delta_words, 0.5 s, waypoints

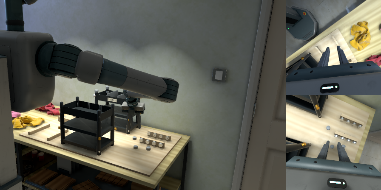R -13 579 1418, 14 94 31, 96 -6 -26, 34. L -692 498 1545, 0 100 0, -63 0 77, 32. Base. Camera 1511, 1 26 97, 100 -5 0

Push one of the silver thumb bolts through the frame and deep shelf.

R right 34 down 109 away 40 tipaway 5 cw 11 tipleft 2 L right 0 tipaway 0 B500500500
